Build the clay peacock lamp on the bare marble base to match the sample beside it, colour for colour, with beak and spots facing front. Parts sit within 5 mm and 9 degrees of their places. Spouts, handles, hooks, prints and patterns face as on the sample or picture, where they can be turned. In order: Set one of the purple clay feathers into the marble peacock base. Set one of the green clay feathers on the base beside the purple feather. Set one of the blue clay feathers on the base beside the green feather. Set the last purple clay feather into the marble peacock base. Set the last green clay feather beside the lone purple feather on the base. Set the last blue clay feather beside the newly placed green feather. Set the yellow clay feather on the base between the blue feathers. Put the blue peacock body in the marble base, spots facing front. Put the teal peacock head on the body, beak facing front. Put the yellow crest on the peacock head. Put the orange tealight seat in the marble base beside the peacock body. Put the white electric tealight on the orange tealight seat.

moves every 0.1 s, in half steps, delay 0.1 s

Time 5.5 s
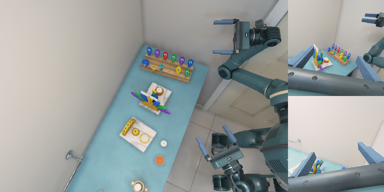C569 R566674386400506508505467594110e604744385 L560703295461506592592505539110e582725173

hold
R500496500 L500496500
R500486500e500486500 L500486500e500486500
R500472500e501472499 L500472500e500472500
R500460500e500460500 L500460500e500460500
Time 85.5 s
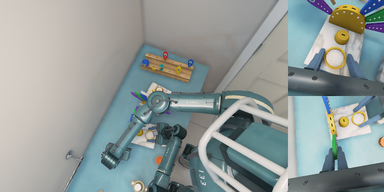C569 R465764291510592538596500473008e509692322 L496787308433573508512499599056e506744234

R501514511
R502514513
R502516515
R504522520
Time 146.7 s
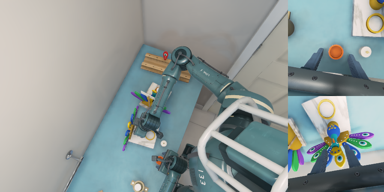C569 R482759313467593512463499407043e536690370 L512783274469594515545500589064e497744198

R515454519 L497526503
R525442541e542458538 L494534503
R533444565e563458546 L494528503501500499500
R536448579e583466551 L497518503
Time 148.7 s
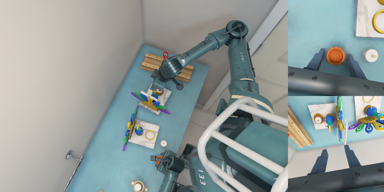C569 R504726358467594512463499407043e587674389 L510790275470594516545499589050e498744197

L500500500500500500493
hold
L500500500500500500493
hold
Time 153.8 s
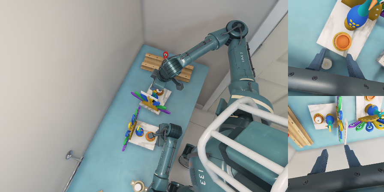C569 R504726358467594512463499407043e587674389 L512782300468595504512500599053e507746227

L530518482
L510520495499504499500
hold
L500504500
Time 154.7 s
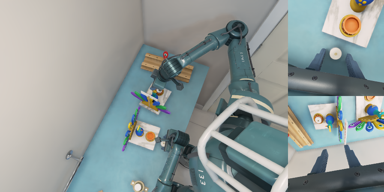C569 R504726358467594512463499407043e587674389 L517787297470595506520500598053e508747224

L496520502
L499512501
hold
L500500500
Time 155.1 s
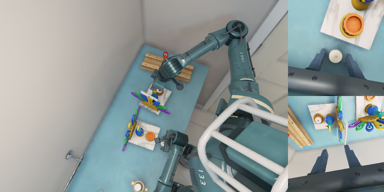C569 R504726358467594512463499407043e587674389 L516790297469595507520500598053e509748223

L500500500500500500494
hold
L500500500500500500494
L500500500500500500494
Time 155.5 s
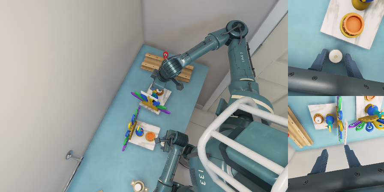C569 R504726358467594512463499407043e587674389 L516790297469595507520500598044e509748223

L500500500500500500494
L500500500500500500494
L500500500500500500494
L500500500500500500494
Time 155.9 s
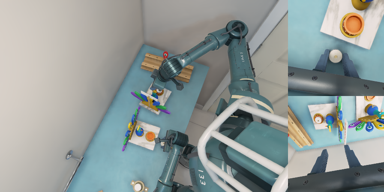C569 R504726358467594512463499407043e587674389 L516790297469595507520500598033e509748223

hold
L500500500500500500494
L500500500500500500494
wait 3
L500490500
L497476500
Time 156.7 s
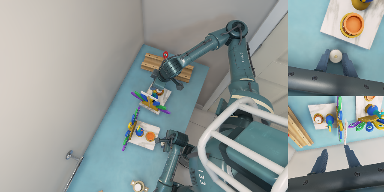C569 R504726358467594512463499407043e587674389 L516790297469595507520500598032e509748223

L490458505
L479446511
L454452524
L434466534499500499500
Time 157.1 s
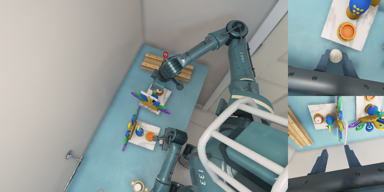C569 R504726358467593512463499407043e587674389 L513780299469595507520499598032e506746225

L431482535
L439494531
L461508519
L483516506
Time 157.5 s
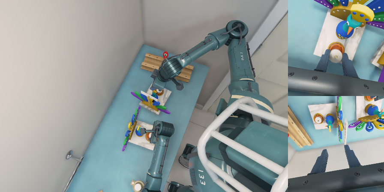C569 R504726358467594512463499407043e587674389 L499777306470595506520500598032e500742231

L494512500
L500504500
hold
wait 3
L500498500
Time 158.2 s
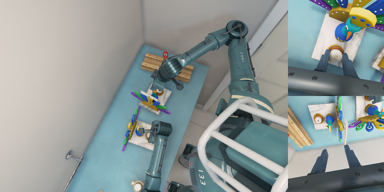C569 R504726358467594512463499407043e587674389 L498779306470595506520500598032e500741231

hold
hold
hold
L501508501
L500516503499500499500
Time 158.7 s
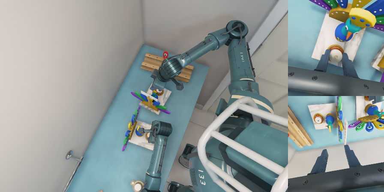C569 R504726358467594512463499407043e587674389 L498779306470595506520500598032e500741231

L501518501
L501514501
L500514500
L500514500
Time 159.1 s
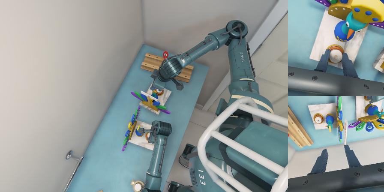C569 R504726358467594512463499407043e587674389 L498783307471595506520500598032e500742231

hold
hold
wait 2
L500500500500500500521
hold
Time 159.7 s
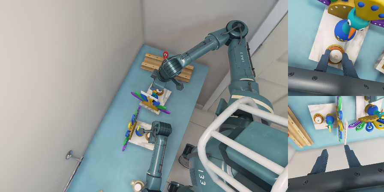C569 R504726358467594512463499407043e587674389 L498784307470595506520500598032e501742230

hold
hold
hold
hold
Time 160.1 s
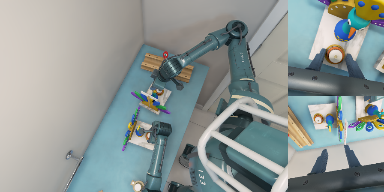C569 R504726358467594512463499407043e587674389 L498784307470595506520500598053e501742230

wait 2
L501486499
L501472496
L496454483504500501500
L487436469507502504500e483500471
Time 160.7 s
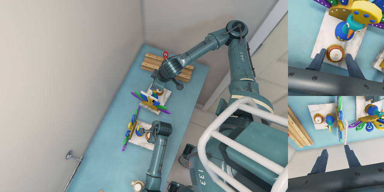C569 R504726358467594512463499407043e587674389 L498779306470595506520500598053e500741231

L478424456509502505500
L473422446509500505500
L470426441507500504500
L468432434504500504500e449472449
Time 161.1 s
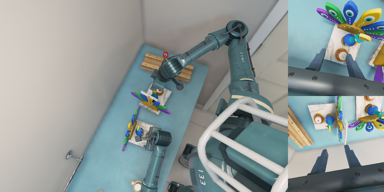C569 R504726358467594512463499407043e587674389 L492761294467593514522493597053e493740220

L467436427e419440443
L462440423497500500500e412420439
L462444420494498497500e427420434
L465446420493498496500e447426433
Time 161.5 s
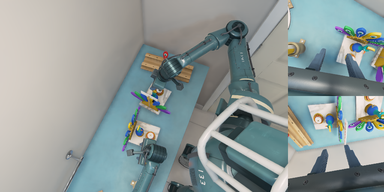C569 R504726358467594512463499407043e587674389 L485747277466593514522493597053e476725206

L466452424491498495500e460432434
L470462432491498495500e469434436
L479476451491498495500e479448454
L489488471493500493500e490468475
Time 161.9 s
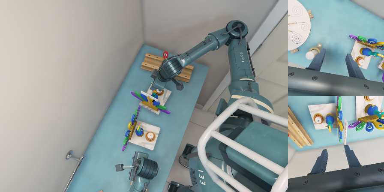C569 R504726358467594512463499407043e587674389 L479739263468594509521498598053e470714195

L495496487496500496500e495486490
Re501494499 Le499496499
hold
hold
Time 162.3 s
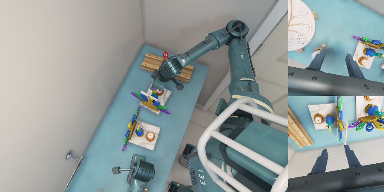C569 R504725358467593512463499407043e587673389 L478738261470595506521500598053e468710191

hold
hold
hold
hold
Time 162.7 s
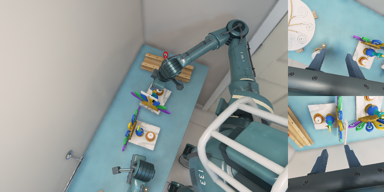C569 R504726358467593512463499407043e587673389 L478738261470595506521500598053e469710191

hold
hold
hold
hold
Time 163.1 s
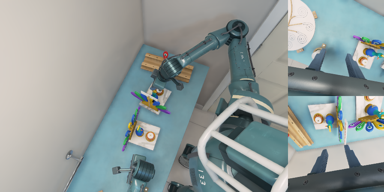C569 R504726358467593512463499407043e587673389 L478738261470595506521500598053e469710191

done
